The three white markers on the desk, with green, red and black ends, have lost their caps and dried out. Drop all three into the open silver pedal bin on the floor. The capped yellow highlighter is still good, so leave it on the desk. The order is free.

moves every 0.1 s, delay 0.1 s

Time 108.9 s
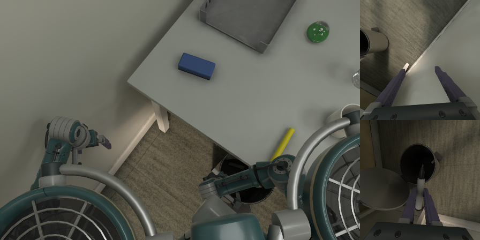C574 R542771274533591525438541433017e565683265 L433720292500600500402500482080e426661237

R528546507508500499500
R532544508507500500500e505525471
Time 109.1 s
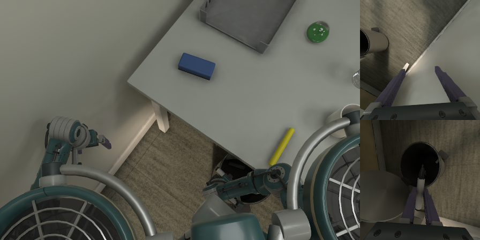C574 R548781275534589531438546436017e565688260 L433720292500600500402500482080e426661237

R533540508506500502500e507522471
R533535508505499504500e508518472
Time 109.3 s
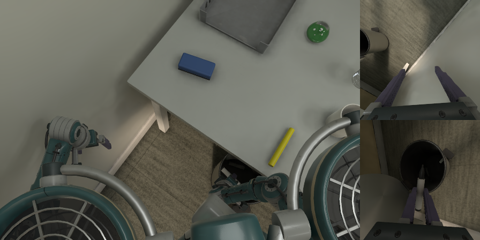C574 R555791277534587535438549439017e566693254 L433720292500600500402500482080e426661237

R530528508505499505500e507513478
R525520506504499504500e504509484
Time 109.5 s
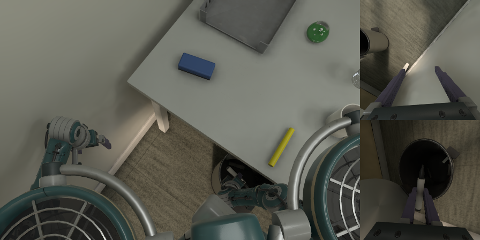C574 R561797279531587538437549440017e567696248 L433720292500600500402500482080e426661237

R513510503e502505492
Re501501498
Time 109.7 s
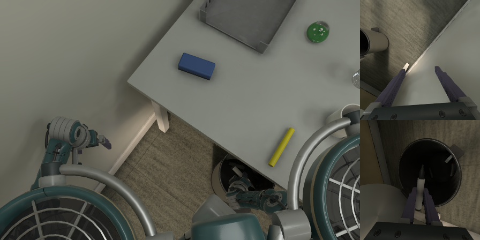C574 R566801280529587541436549440017e567698246 L433721292500600500402500483080e426661237

hold
R500500501
